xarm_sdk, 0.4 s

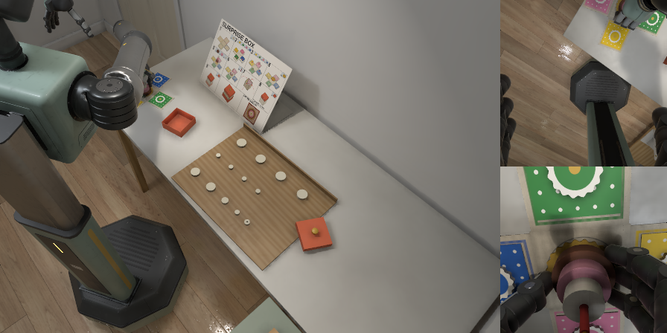R 591 57 19, -1 1 -100, -96 27 1, 52, tips 0 -36 145, 23 28 146, 0 34 147, -23 27 145. L 449 184 396, 0 0 -100, 0 -100 0, 126, tips 0 76 145, 23 -74 147, 0 -74 147, -23 -74 147. Base. Camera -494 -779 1252, 55 17 -82, 31 -95 1
right.set_servo_cartesian([590.7, 57.2, 19.5, 179.2, 0.3, -105.4])
right.set_gripper_position(351)
right.move_thumb(0.0, -35.6, 144.6)
right.move_index(23.0, 27.8, 146.3)
right.move_middle(0.0, 34.2, 146.7)
right.move_ring(-23.0, 26.6, 145.4)
left.set_servo_cartesian([449.3, 184.3, 395.5, 180.0, 0.2, 0.0])
left.set_gripper_position(850)
left.move_thumb(0.0, 75.7, 144.9)
left.move_index(23.0, -74.1, 146.5)
left.move_middle(0.0, -74.1, 146.5)
left.move_ring(-23.0, -74.1, 146.5)
base.move(0.0, 0.0, 0.0)

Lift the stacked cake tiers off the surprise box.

right.set_servo_cartesian([589.8, 57.4, 22.7, 179.3, 0.1, -105.4])
right.set_gripper_position(253)
right.move_thumb(0.0, -23.8, 142.7)
right.move_index(23.0, 23.1, 145.3)
right.move_middle(0.0, 24.5, 145.9)
right.move_ring(-23.0, 23.9, 145.2)
left.set_servo_cartesian([449.2, 184.3, 395.8, 180.0, 0.2, 0.0])
base.move(0.0, 0.1, 0.0)
